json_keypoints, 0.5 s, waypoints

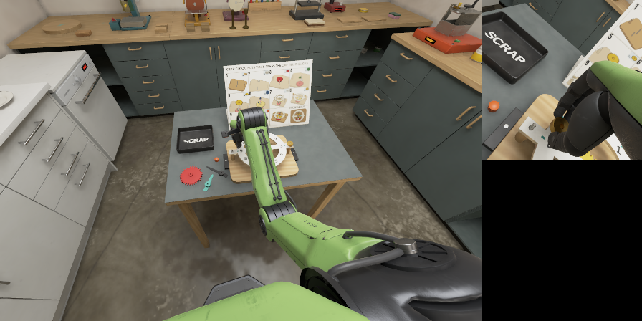R 624 -146 121, 0 0 -100, 100 2 0, 20, tips 15 29 124, 21 64 125, 4 64 126, -13 58 122. Base. Camera 122 -19 669, 59 -17 -79, -27 -96 0
{"arm": {"points": [623.4, -145.7, 241.1, 603.6, -146.2, 121.1, 643.4, -145.2, 121.2], "thumb": [14.7, 29.0, 124.2], "index": [20.5, 63.6, 125.3], "middle": [4.0, 64.3, 126.0], "ring": [-12.5, 58.4, 121.9]}, "base": [0.0, 0.0, 0.000]}

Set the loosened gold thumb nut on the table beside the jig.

{"arm": {"points": [619.7, -336.9, 241.2, 608.8, -330.2, 121.2, 630.2, -343.7, 121.2], "thumb": [15.2, 38.6, 121.9], "index": [20.2, 58.6, 124.0], "middle": [4.4, 59.7, 124.0]}}
